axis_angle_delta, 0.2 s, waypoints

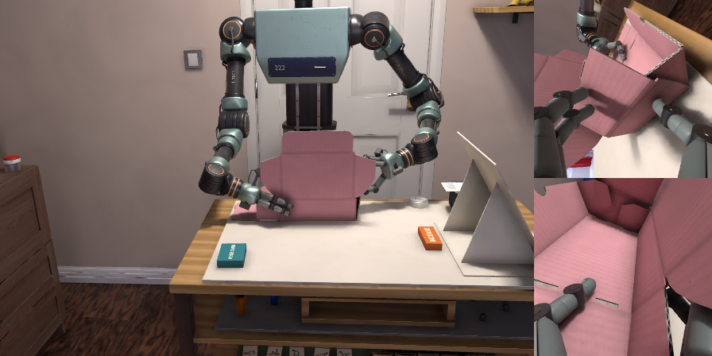R 479 -5 38, -11 90 -41, 89 28 36, 65, tips 0 -42 141, 12 41 143, -12 40 143. L 380 201 95, 40 -84 -36, -43 18 -89, 75, tips 0 46 144, 12 -50 145, -12 -44 145. Base. Camera 1827 218 592, -93 -19 -32, -19 98 -3

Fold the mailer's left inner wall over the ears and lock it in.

right position: -0.2 -0.1 -1.0; rotation: -0.24 -0.97 0.04 1.5; gripper: 7.0; thumb: 0.0 -0.8 0.0; index: 0.0 -0.5 -0.1; middle: 0.0 0.0 0.0
left position: -1.7 -0.2 -0.6; rotation: 0.27 0.77 0.57 13.1; gripper: 7.2; thumb: 0.0 -0.1 0.0; index: 0.0 0.6 0.1; middle: 0.0 0.1 0.0
base: 0.0 0.0 0.0
